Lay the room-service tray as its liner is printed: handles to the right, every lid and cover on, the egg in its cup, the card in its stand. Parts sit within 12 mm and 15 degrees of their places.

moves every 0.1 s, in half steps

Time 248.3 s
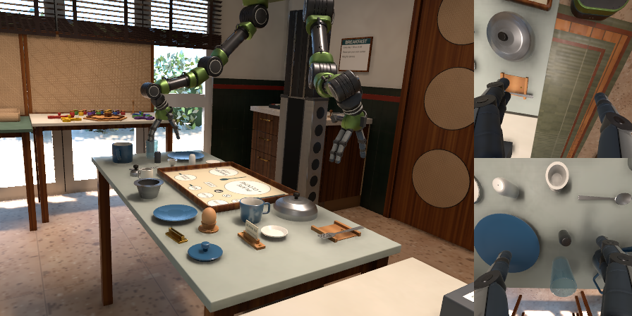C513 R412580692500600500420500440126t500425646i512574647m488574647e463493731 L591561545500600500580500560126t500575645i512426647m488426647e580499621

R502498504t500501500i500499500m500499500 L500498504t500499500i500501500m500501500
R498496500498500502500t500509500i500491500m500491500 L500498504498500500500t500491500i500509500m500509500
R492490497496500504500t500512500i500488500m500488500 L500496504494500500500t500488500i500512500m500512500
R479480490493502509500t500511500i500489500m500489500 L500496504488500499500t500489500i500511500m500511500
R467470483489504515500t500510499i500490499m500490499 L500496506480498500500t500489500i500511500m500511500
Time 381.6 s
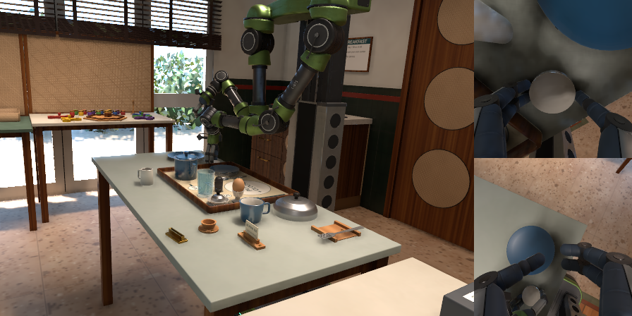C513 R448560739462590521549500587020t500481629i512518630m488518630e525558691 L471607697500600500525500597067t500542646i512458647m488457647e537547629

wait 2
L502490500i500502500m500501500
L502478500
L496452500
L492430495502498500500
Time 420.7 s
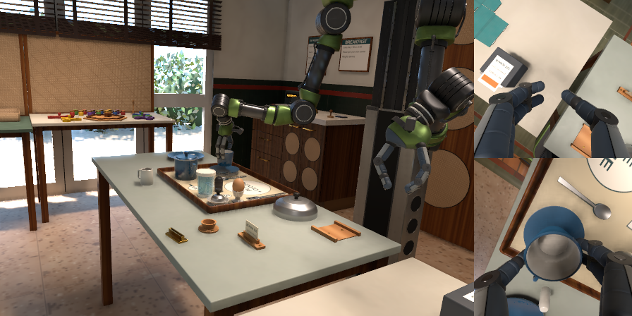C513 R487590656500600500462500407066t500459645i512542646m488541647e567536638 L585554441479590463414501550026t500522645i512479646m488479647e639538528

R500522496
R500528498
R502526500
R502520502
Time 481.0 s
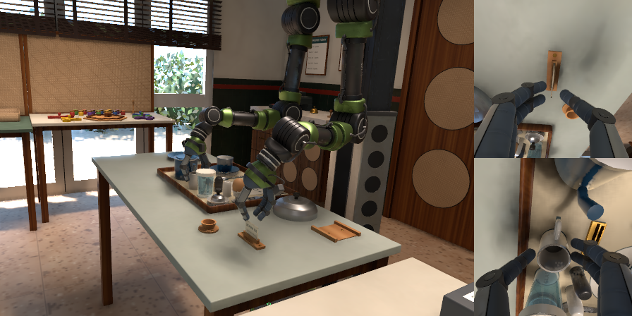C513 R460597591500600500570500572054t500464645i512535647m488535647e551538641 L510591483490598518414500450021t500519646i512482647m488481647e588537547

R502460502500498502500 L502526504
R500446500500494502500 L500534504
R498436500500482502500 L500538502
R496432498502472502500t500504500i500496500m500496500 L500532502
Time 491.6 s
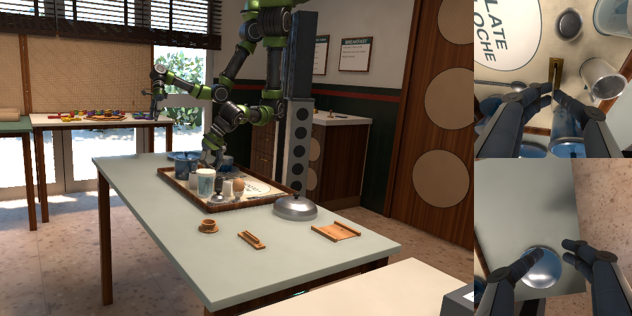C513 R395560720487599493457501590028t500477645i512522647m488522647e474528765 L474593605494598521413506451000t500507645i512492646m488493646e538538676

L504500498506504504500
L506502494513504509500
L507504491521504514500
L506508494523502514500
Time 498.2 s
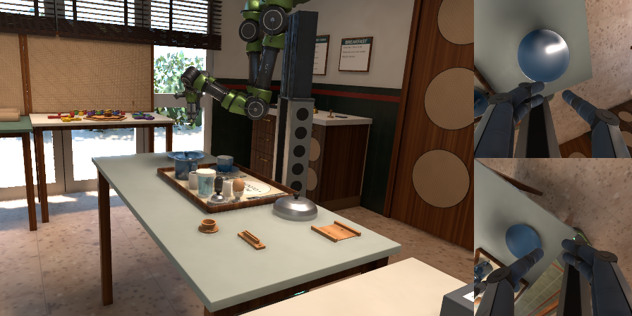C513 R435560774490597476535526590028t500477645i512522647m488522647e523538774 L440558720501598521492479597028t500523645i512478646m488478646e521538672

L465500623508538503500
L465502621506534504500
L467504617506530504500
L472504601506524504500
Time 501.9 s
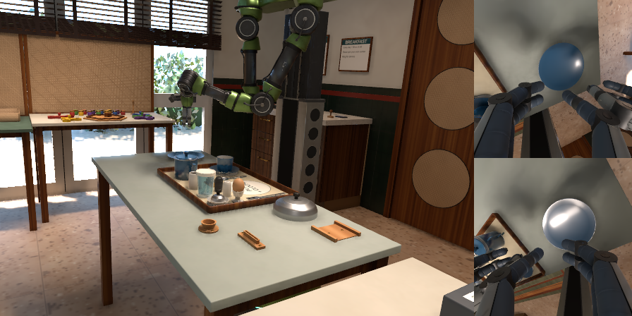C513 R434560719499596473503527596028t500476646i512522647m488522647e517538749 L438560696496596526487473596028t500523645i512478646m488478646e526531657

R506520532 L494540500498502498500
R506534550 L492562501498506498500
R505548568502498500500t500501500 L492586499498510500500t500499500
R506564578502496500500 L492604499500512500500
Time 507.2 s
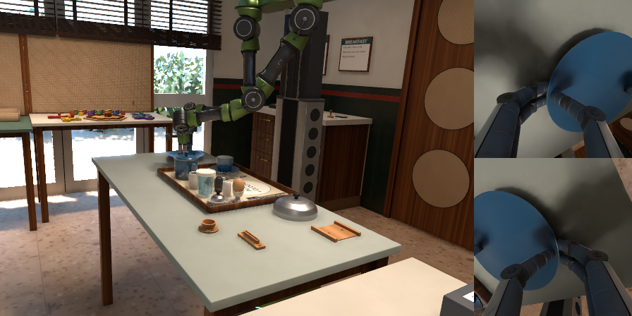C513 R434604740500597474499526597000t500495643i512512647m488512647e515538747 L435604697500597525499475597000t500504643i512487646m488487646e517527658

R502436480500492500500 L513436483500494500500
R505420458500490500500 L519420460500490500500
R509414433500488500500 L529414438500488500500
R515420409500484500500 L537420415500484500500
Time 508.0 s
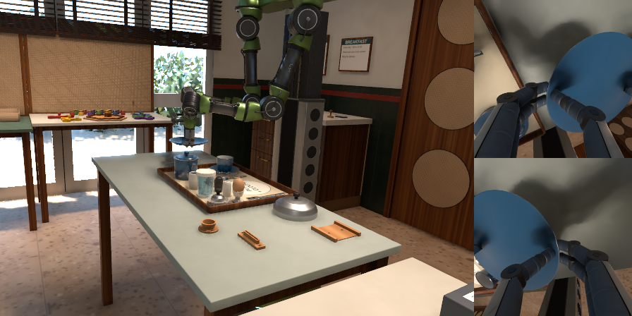C513 R438581715505597475483525595000t500496643i512512647m488512647e518538749 L445581673495597525484474595000t500504643i512487646m488487646e537535651

R529474379498476500500 L568474388500474498500
R531480379498474500500 L572480390500472498500
R533484379498472500500 L576484394500472500500
R537490379498470500500 L582490397500470500500
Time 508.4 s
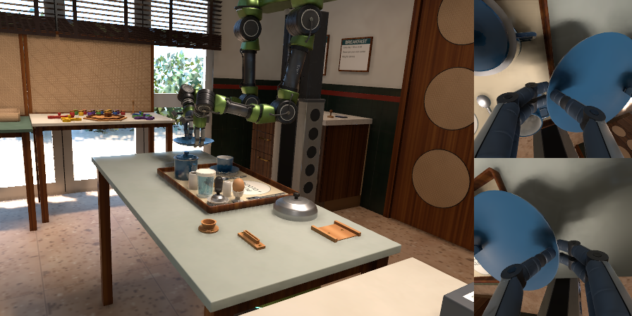C513 R443578694509597476468525591000t500496643i512513647m488512647e514539751 L457578653491597524468474591000t500504643i512487646m488487646e550538649

R539492379498468500500 L584492399500468500500i500507497
R545494378500466500500t500502499i500492496m500491496 L589494403498466498500
R547496380500466500500 L591496407498466498500
R551498382498468500500 L595498410498466500500
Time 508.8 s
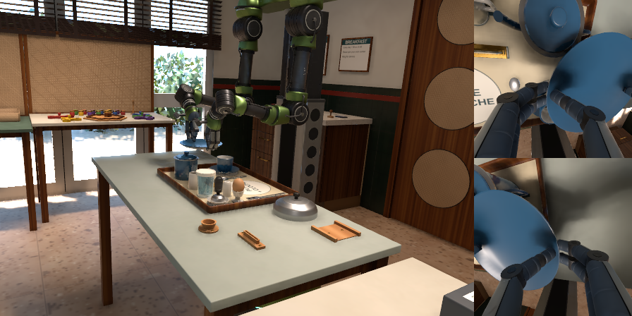C513 R450577672513597479450525583000t500496643i512513646m488512647e505539747 L472577635487597522450474583000t500504643i512487646m488487646e562539653

R555500383498468500500 L597500412500468500500
R561500385498468500500 L600502416500468500500
R563502387498470500500 L600502418500468498500
R568506388498472500500 L602506422498470498500
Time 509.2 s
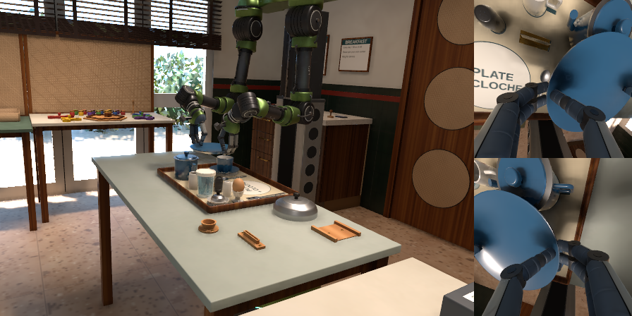C513 R460578651517597481435526571000t500496643i512513646m488512647e497538738 L489577620482596520435473571000t500504643i512487646m488487646e568538659

R574508392500474500500 L602508424498472498500t500499500
R578512396500474500500 L605514426498476498500
R582516399498476500500 L605518428498478500500
R585524405498480500500 L605526430500480500500
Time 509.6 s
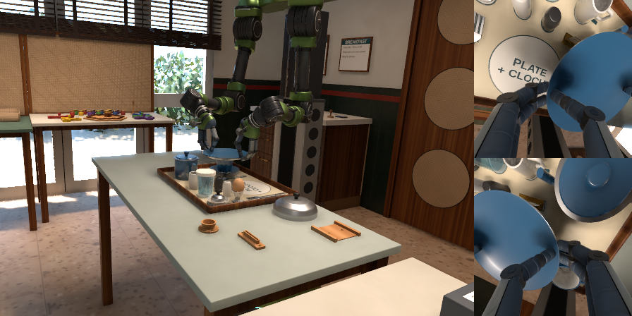C513 R474580632520597485424525560000t500496643i512513646m488512647e493535725 L507580606479597516425474561000t500504643i512487646m488487646e568538664

R585532411498482500500 L603532434500480498500
R582544419498484500500 L596544440500482498500
R575554430498486500500 L586554449498486498500
R558560449500490500500 L567560465498488498500
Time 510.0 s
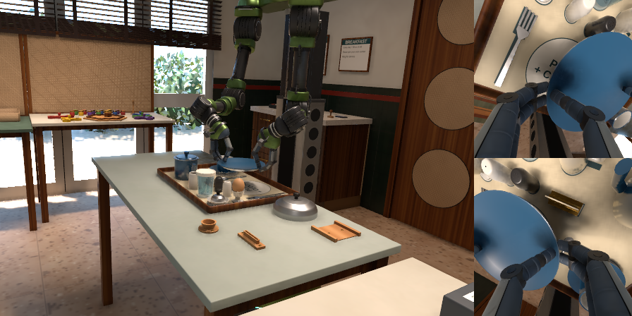C513 R488588617522597487418526551000t500496643i512513646m488512647e493531714 L524587594478596514419473552000t500504643i512487646m488487646e564538663

R540558467500492500500 L546558478498492498500
R519546484 L525546492500494498500
R508530493498496500500 L510532501
R502516500 L502516504
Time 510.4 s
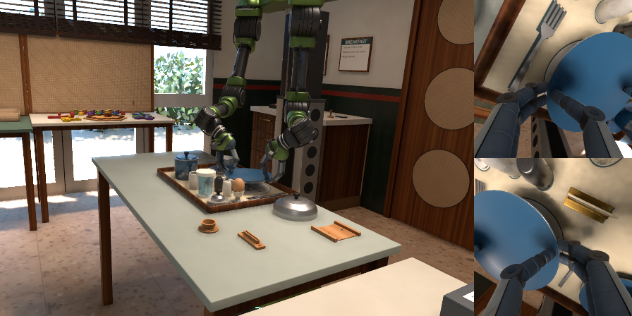C513 R493597612522597488416526548000t500496643i512513646m488512647e493528707 L530596591478597513416474548000t500504643i512487646m488487646e563538661

Rt500501500i500492497 L500506504498498500500
hold
L500500504
hold
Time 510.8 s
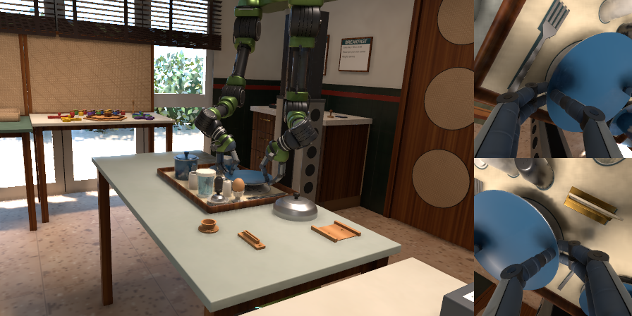C513 R494598612522597488416526547000t500495643i512513646m488512647e493528707 L531598591477597513416474548000t500504643i512487646m488487646e563538661

hold
R496504504 L496504506
R496512506 L495512508
R494522506 L495524508
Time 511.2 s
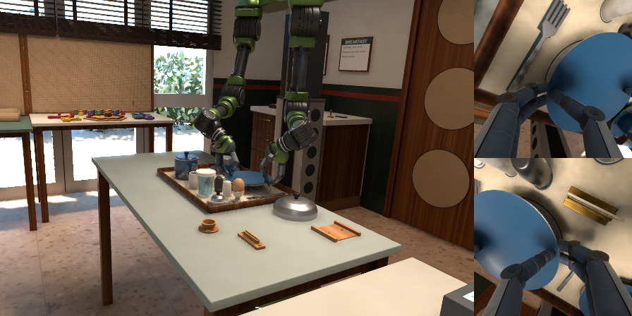C513 R493599612522597487416526547000t500496643i512513646m488512647e493528707 L530599591477597512416474548000t500504643i512487646m488487646e563538661

R496528506 L496530506
R498528504 L498528506
R498522504 L498522504
R498514504 L498514504
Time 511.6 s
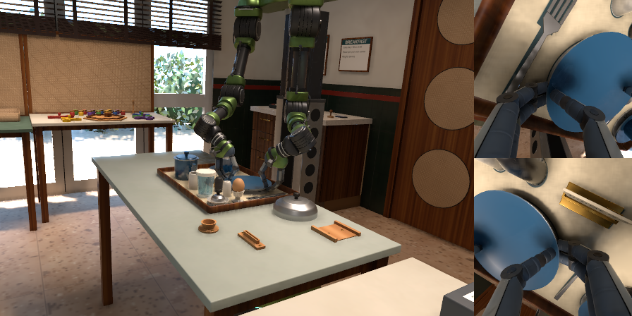C513 R493604612523597488416526547000t500496643i512513646m488512647e492527705 L530604591477597513416474548000t500504643i512487646m488487646e563538661

R498508504i500494498m500493497 L498508504i500505498m500506498
Rt500501500i500498499m500498499 L500502504i500502499m500502499
R496498504t500499500i500501500m500501500 L500498504t500501500i500499500m500499500
R496494506t500497500i500502500m500502500 L502494502t500502500i500498500m500498500
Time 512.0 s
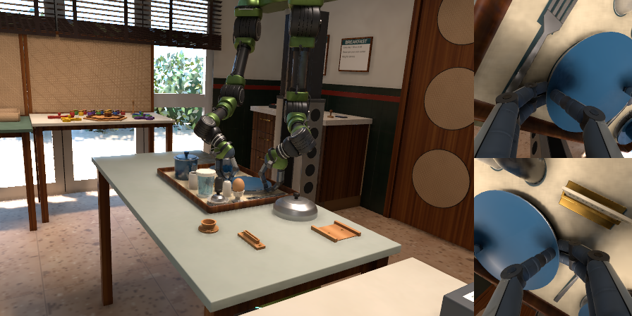C513 R493605612523597487416526547001t500495643i512514647m488513647e492526705 L530605591477597513416474548001t500504643i512486647m488486647e563538661

R494492506t500496500i500503500m500503500 L502490502t500504500i500497500m500497500
R496492504t500495500i500504500m500504500 Lt500505500i500496500m500496500
Rt500485501i500511499m500511499 Lt500515502i500489500m500489500
Rt500485502i500508500m500508500 Lt500515502
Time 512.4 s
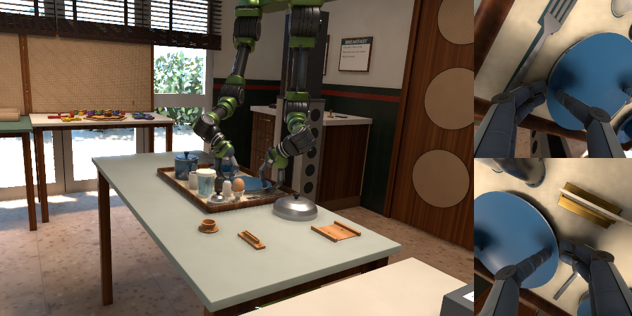C513 R492604613522597487416526548017t500486644i512520646m488520647e492527705 L530604591477597513416474548017t500514644i512479647m488479647e563538661

Ri500505500m500505500 Lt500513502i500495500m500495500
Rt500494501 Li500500499
Li500502500m500502500
Lt500502500
R498498506t500499500 L500498504
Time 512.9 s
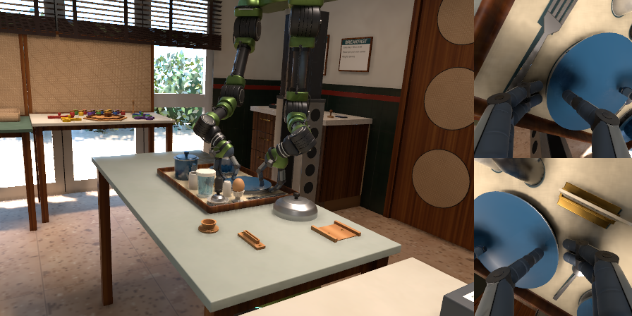C513 R492604613522597487416526548029t500477645i512523647m488523647e492527705 L530604591477597513416474548030t500524645i512477647m488477647e563538661

hold
L498498504
hold
hold
hold
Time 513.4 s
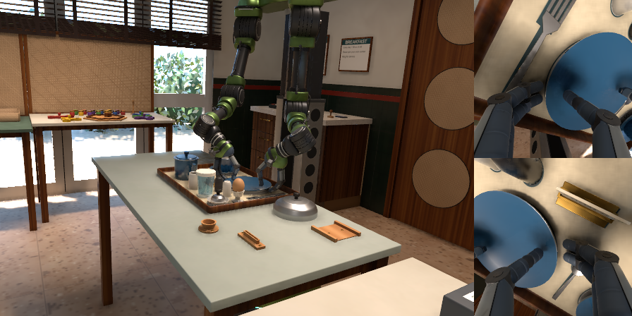C513 R492604613522597487416526548030t500476645i512523647m488523647e492527706 L530604592477597513416474548030t500524645i512477647m488477647e563538661

R500488504 L502488504
R500476504 L502478502
R500452504 L504464496
R496430504500500502500 L507456487496498498500t500502500i500498500m500498500
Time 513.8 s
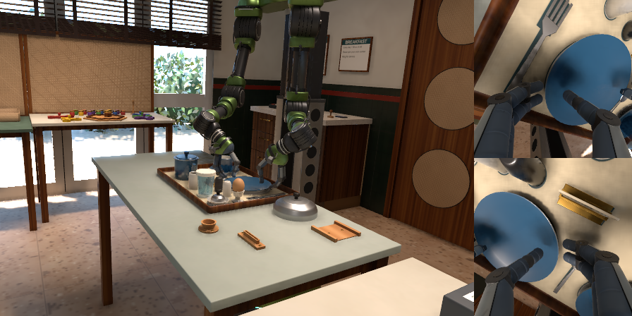C513 R492599613522597487416526548030t500476645i512523647m488523647e493528707 L530600591477597512416474548030t500524645i512477647m488477647e563538661

R485404507500502506500 L517452461492496497500
R471388514499502510500 L527454434490492495500
R450386524499502514500 L537456407489486491500
R432394533501500516500 L542458390489482485500
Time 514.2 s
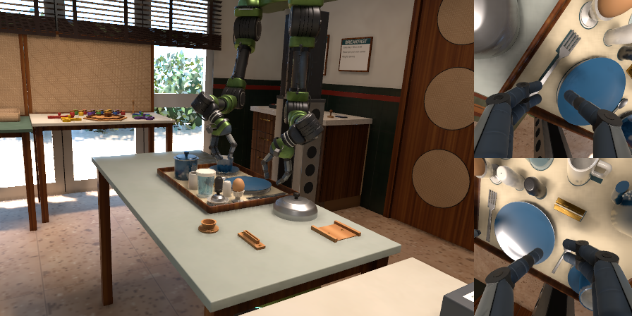C513 R486580616516598487415520548030t500476645i512523647m488523647e493530712 L535592578481598505412481544034t500526645i512475647m488475647e563539656

R413412541501502518500 L543460382490478481500
R401426546502502520500 L543462380494476476500
R392444551500502522500 L543464382496476478500
R386454551500502520500 L541468386498480480500
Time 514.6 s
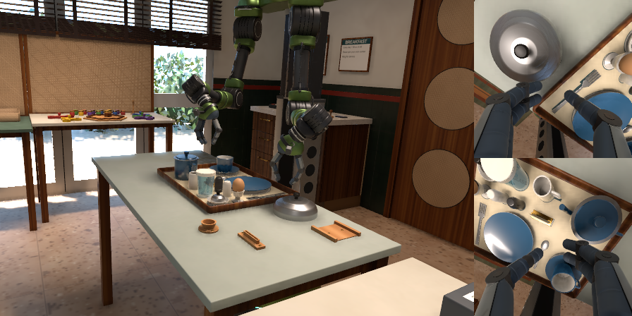C513 R470568622505599487414511549030t500476645i512523647m488523647e490531715 L542587559492600501406492533034t500526645i512475647m488475647e563538639

R386462553501502518500 L537474403499486486500
R390464551501502516500 L532484419499490490500
R405468544501500512500 L522494446500494494500
R421474536501500508500 L513500467500496496500
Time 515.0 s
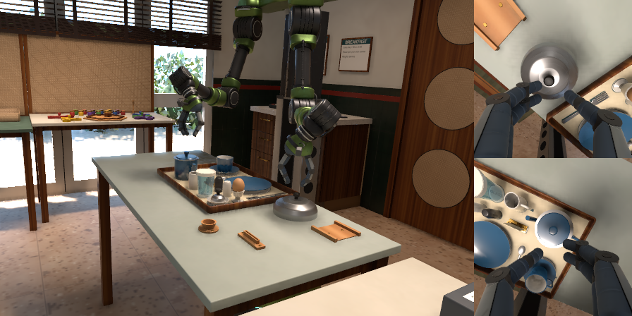C513 R448562632495599487413502550030t500476645i512523647m488523647e485530716 L548584543499600501403499526034t500526645i512475647m488475647e564534625

R446482526 L507502487
R465488519500500504500
R485492511
R494496506
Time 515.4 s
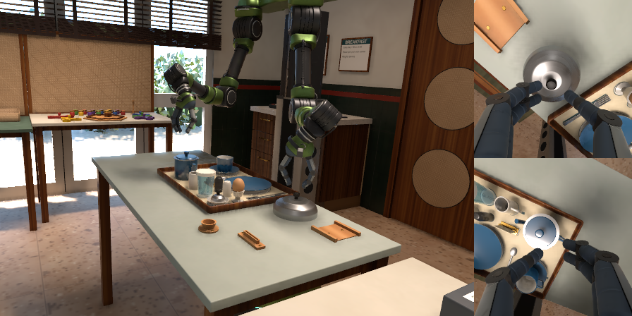C513 R442560634493599487413501550030t500476645i512523647m488523647e482529716 L549584541500600501403500525034t500526645i512475647m488475647e564534623

hold
R500500502 L500498502
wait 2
L500504502
L500512502
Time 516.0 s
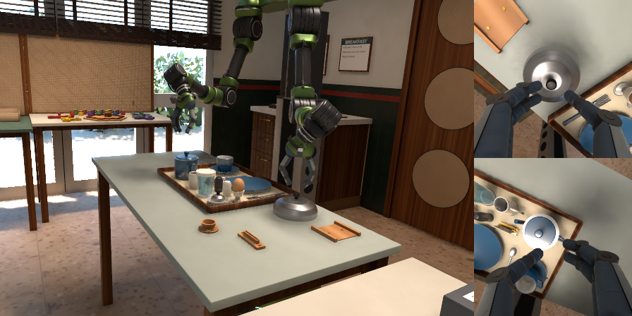C513 R442560634493599487413500550030t500476645i512523647m488523647e482529716 L549584541500600501403500525034t500526645i512475647m488475647e564534623

L500524502498500498500
L500534502
L500536502
L500532502
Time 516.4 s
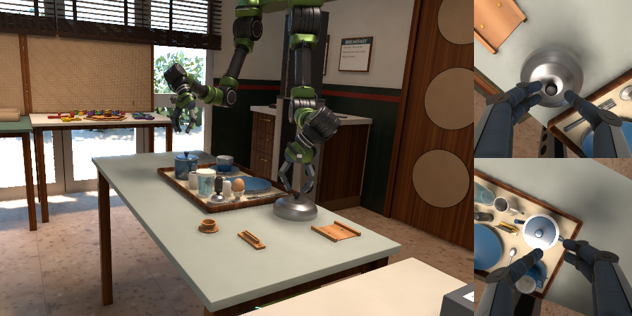C513 R442560634493599487413500550030t500476645i512523647m488523647e482529716 L549590541501600500403501525034t500526645i512475647m488475647e564534623

L502522502
L502514502
L502506502
hold
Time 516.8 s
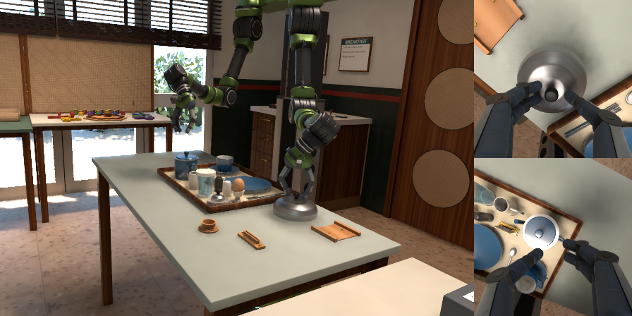C513 R442560634493599487413500550030t500476645i512523647m488523647e482529716 L549593541501600500403501525034t500526645i512475647m488475647e564534623

hold
Lt500496500i500505500m500505500
Lm500506500
Lt500496500i500505500
Lt500496500i500505500m500506500
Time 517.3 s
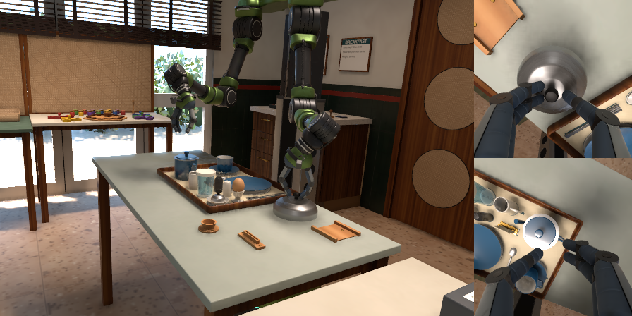C513 R442560634493599487413500550030t500476645i512523647m488523647e482529716 L549593541501600500403501525026t500523645i512479647m488480647e564534623

Lt500496500i500505500m500506500
Lt500496500i500505500m500506500
Lt500496501i500505500m500506500
Lt500496500i500505500m500501499
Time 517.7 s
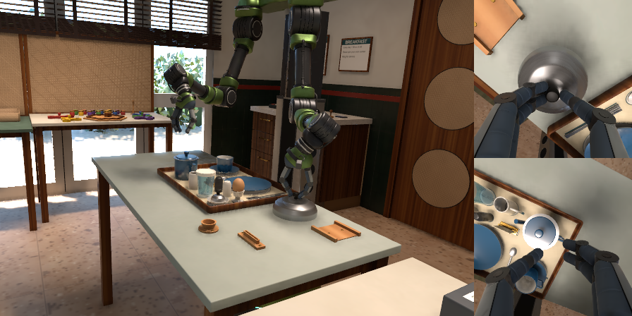C513 R442560634493599487413500550030t500476645i512523647m488523647e482529716 L549593541501600500403501525016t500518645i512485647m488485647e564534623

Lt500498500i500505500
Lt500501500i500506500m500499499
Lt500498499i500501499m500502499
Lt500494498i500503498m500505499
Lt500491497i500504498m500507498
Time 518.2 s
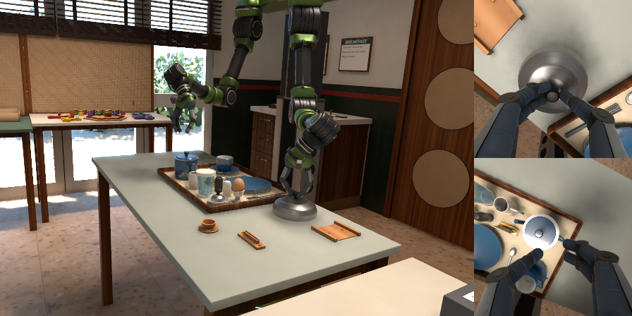C513 R442560634493599487413500550030t500476645i512523647m488523647e482529716 L549593541501600500403501525014t500518646i512488647m488485646e564534623

Lt500493498m500505499
Lt500493497m500506498
hold
Lt500493498
hold
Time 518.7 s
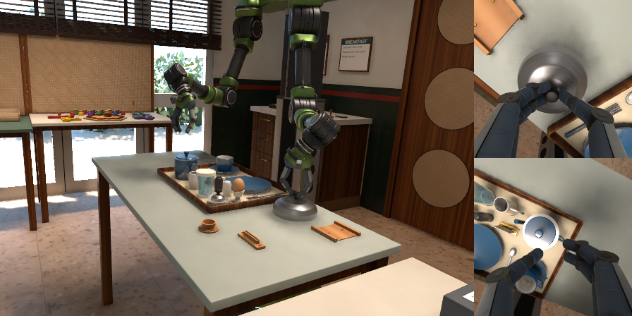C513 R442560634493599487413500550030t500476645i512523647m488523647e482529716 L549594541501600500403501525012t500516645i512488647m488485647e564534623

hold
L500490502
L500480500
L495458492496498502500
L491438487494496502500
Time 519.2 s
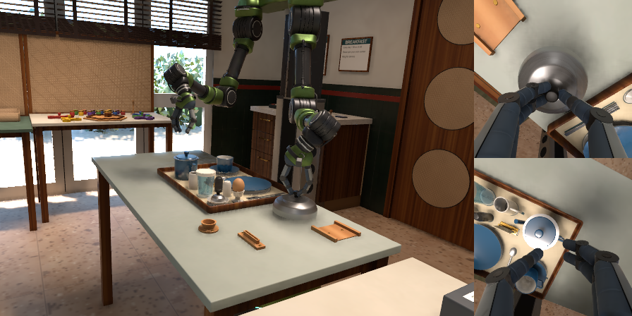C513 R442560634493599487413500550030t500476645i512523647m488523647e482529716 L549591540501600499403501525012t500516645i512488647m488485647e564534623

L483414485492494505500
L471396490492496505500t500493497i500505497m500507497
L456390505492498505500t500492497i500506497m500508497
L442394523492502505500t500491496i500507497m500509497
